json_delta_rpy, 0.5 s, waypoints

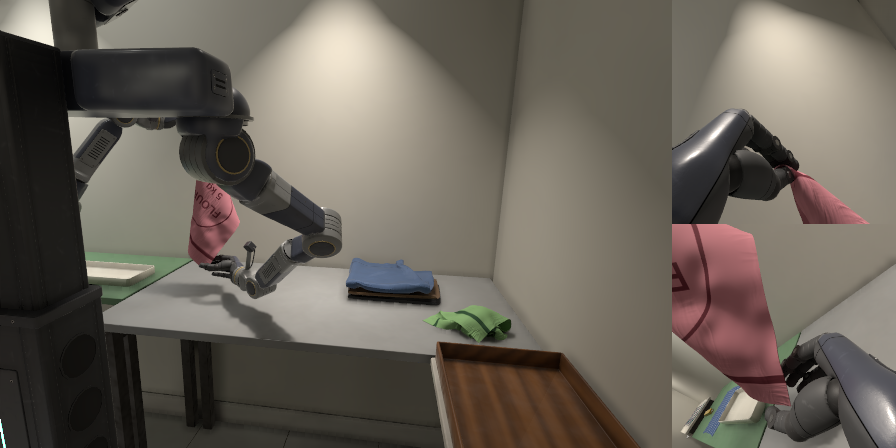R 503 45 890, -5 100 0, 100 5 0, 31, tips 15 24 124, 21 68 125, 4 70 125, -13 67 122, -27 69 109. L 566 54 1276, 57 -47 -67, -52 42 -74, 0, tips 14 -42 124, 22 -49 125, 6 -48 126, -13 -47 122, -28 -49 109. Base. Camera -549 -515 1259, 97 14 -21, 15 -99 2

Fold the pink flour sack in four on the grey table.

{"right": {"grip": 0.16, "thumb": {"thumb_x": 0.1, "thumb_y": 8.5, "thumb_z": 0.1}, "index": {"index_x": 0.0, "index_y": -7.8, "index_z": 0.0}, "middle": {"middle_x": 0.0, "middle_y": -7.8, "middle_z": 0.0}, "ring": {"ring_x": 0.0, "ring_y": -9.8, "ring_z": 0.0}, "little": {"little_x": -0.1, "little_y": -9.9, "little_z": 0.0}}, "left": {"position": {"x": 0.3, "y": -1.0, "z": 0.6}, "rotation": {"roll": -0.1, "pitch": 0.0, "yaw": 0.4}, "thumb": {"thumb_x": 6.3, "thumb_y": -36.2, "thumb_z": -20.7}, "index": {"index_x": -3.5, "index_y": 20.9, "index_z": -10.6}, "middle": {"middle_x": -1.2, "middle_y": 11.2, "middle_z": -6.5}, "ring": {"ring_x": 0.0, "ring_y": 0.1, "ring_z": 0.0}, "little": {"little_x": 0.1, "little_y": 0.0, "little_z": 0.0}}, "base": {"forward": -0.1, "left": -0.4, "turn_left": 0.0}}
